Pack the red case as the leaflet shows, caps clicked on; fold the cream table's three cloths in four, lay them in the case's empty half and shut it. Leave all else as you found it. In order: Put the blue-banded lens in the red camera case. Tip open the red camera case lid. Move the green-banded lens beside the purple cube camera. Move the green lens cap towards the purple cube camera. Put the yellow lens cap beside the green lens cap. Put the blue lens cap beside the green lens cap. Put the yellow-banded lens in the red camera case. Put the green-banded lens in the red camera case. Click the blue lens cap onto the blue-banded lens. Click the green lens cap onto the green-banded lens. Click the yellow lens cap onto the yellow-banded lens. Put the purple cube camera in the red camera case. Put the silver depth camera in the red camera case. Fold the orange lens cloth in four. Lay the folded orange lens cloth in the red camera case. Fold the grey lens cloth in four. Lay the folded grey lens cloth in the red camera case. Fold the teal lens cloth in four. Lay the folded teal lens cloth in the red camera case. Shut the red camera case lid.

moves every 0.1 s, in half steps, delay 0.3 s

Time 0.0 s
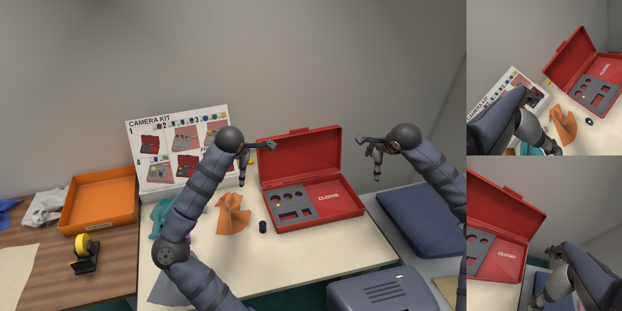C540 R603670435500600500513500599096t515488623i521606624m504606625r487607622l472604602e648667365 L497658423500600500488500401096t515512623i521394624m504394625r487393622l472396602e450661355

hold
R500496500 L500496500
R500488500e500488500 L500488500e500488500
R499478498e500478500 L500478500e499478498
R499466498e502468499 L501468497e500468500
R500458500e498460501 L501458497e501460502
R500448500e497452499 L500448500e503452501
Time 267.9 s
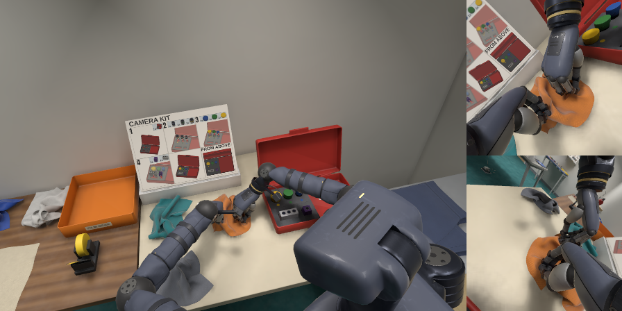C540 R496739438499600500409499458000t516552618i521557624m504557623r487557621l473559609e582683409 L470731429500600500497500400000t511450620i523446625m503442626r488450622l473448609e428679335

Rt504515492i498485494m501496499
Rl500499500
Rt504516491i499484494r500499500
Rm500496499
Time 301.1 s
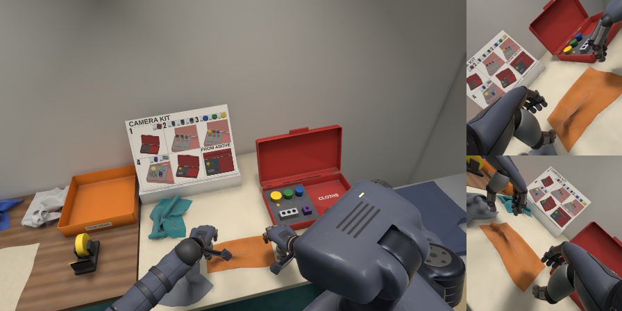C540 R518719392489598519450478584049t515515624i521579626m504579625r488579622l472582609e601678411 L466718394502599514483515402049t515485624i521421625m504421625r487420622l472418610e412672299

hold
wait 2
R490502503499490498500 L490496494500498500500l500501500
R481504508498482496500 L480492488498496501500t500498500r500501500
R473506510498474496500e514478504 L473488483497494499500t500499500i500501500m500501500
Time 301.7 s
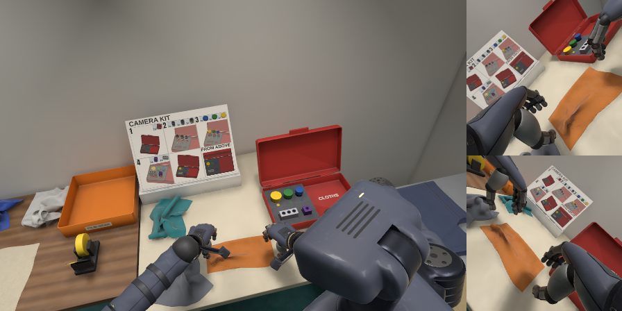C540 R518718392489598518450479584049t515515624i521579626m504579625r488579622l472582609e601678411 L465717394502599514483514402050t515485624i521421625m504421625r487420622l473418610e411672299

R467506511496470497500 L469488480496494500500i499500500m501500500l500501500
R464508513495466496500 L464486479496494502500i500501500m500501500
R464508513495466496500 L465486478496494500500r500501500
R464506513495466496500 L465486478496494500500t500495500i500503500m500501500
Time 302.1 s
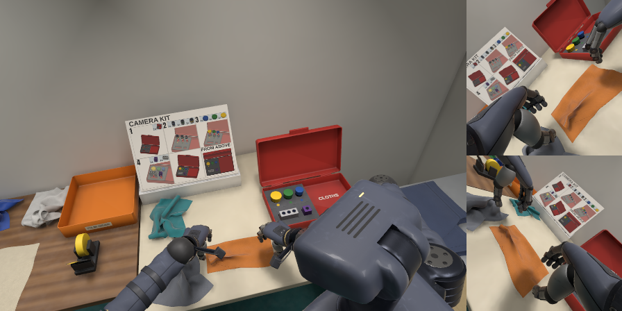C540 R513719394489598514435482574049t515515624i521579626m504579625r488579622l472582609e604674412 L460715390502599512487512402048t515484624i521421625m504421625r487421622l472419610e410669294

R464506513496466497500 L464486479496494500500t500500501i500500501r500501500l500501500
R464508513496466497500 L464486479496492500500t500495500i500502500m500502500
R465508512495466496500 L464488479496492502500t500501500i500501500m500501500
R465508512495466496500e485476506 L464492479498494501500i500501500
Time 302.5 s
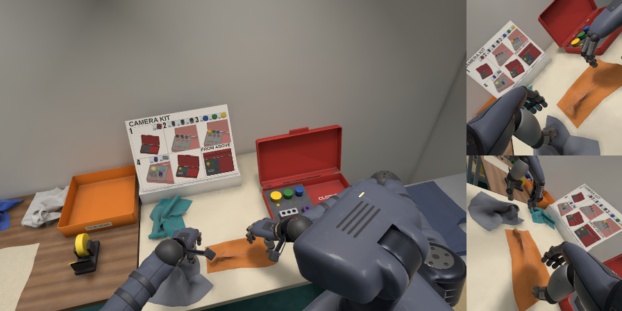C540 R505721396490599508418487555049t515515624i521579626m504579625r488579622l472582609e604671413 L452712385501600509491509401045t515482624i521423625m504422625r487422622l472420610e410666287

R465508512496466497500e480472506 L464494479497496499500
R472512511498466496500e484482504 L464494479497496499500
R475516509500466496500e481486503 L463496477497494499500
R477520508500466496500e477484503 L463498477496494502500
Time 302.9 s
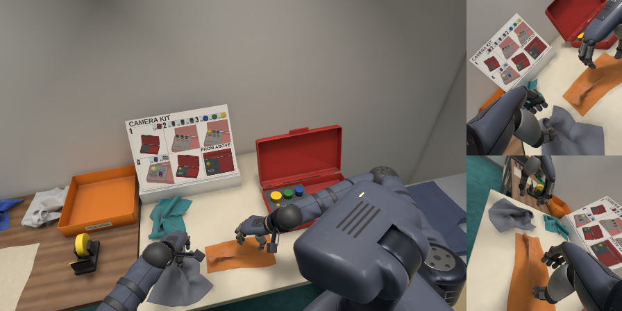C540 R497723399492600503406492533049t515515624i521579626m504579625r488579622l472582609e601666414 L444710381501600507496507400045t515483624i521423626m504423625r487422622l472420610e410663280

R477520508499466498500e474482503 L461500478496496502500
R480520509499466498500e473490501 L462500480497496499500
R480520509500468496500 L461500478497494499500
R480528506500472496500 L463500477
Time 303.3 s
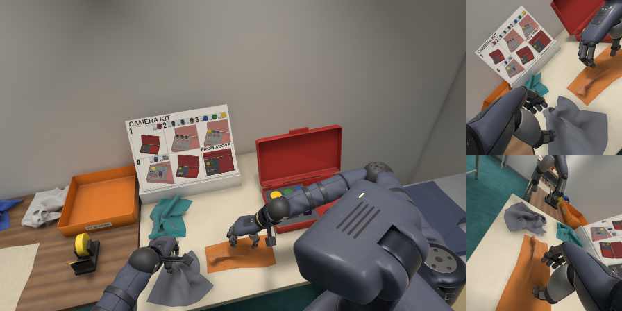C540 R493726400495600501401495511049t515515624i521579626m504579625r488579622l472582609e597664414 L437709376500600505499505400045t515483624i521423626m504423625r487422622l472420610e410661274

R487536505501478497500 L465500478498496501500
R495538503500486500500 L474500485
R498530501 L485500492498498501500
R500516500500500500500 L494500497
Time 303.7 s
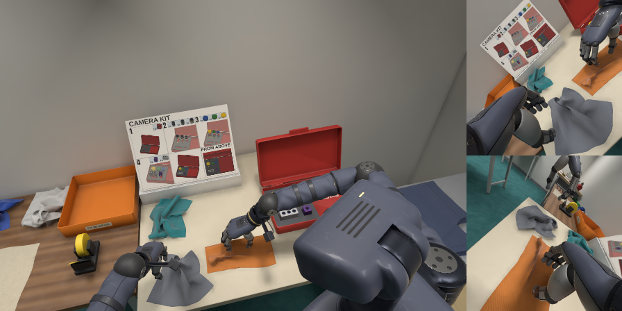C540 R488733402498600499401497487049t515515624i521579626m504579625r488579622l472582609e590665414 L428709371500600503503503400045t515483624i521423626m504423625r487422622l472420610e412658267

hold
hold
hold
R503502501
